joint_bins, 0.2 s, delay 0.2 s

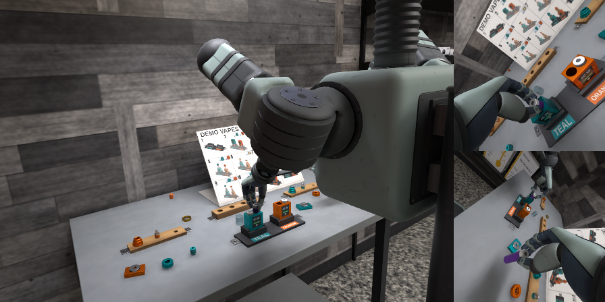R joints 138 31 -12 115 -24 -24 -96, 416 -249 113, 1 0 -100, 26 97 0, 10, tips 13 28 104, 20 52 105, 6 51 105, -8 36 47. L joints 117 -3 51 130 68 33 41, 401 52 93, 4 1 -100, -100 -1 -4, 10, tips 14 -28 104, 19 -52 105, 5 -51 105, -8 -36 46. Torso joints 806. Base. Camera -240 497 451, 85 -48 -24, -50 -86 -7

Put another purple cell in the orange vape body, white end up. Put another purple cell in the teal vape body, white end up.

128 128 128 128 128 128 128 0 128 128 128 128 128 128 128 128 128 128 128 128 128 128 128 128 128 128 128 0 128 128 128 128 128 128 128 128 128 128 128 128 128 128 128 128
